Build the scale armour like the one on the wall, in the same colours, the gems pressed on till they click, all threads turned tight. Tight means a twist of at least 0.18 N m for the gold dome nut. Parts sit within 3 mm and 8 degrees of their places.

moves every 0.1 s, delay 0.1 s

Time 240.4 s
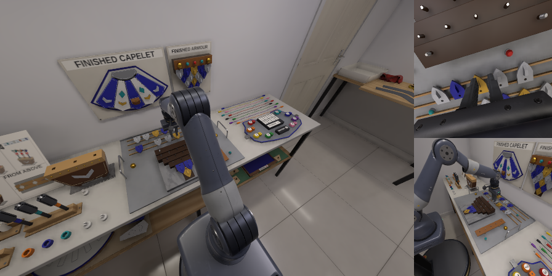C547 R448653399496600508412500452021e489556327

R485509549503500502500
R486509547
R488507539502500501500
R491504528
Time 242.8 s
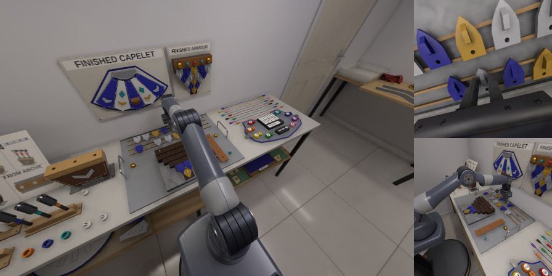C547 R440663425493599512412500453021e482586345

hold
hold
R500499499
hold
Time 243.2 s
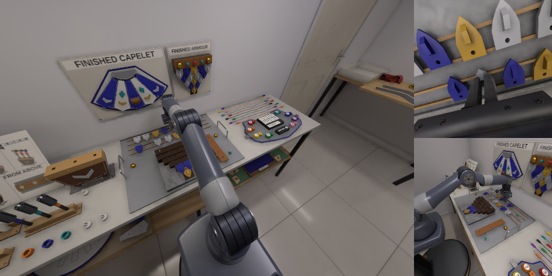C547 R440664425494599512412500453008e482586345

hold
R501498498500500500497
R504491493
R508482487
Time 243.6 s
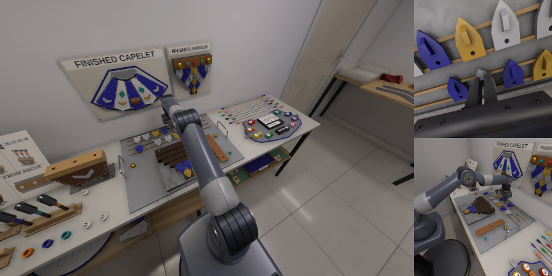C547 R440663425494599512412500453007e482586345

R515478474
R522480461
R525481454
R525482453
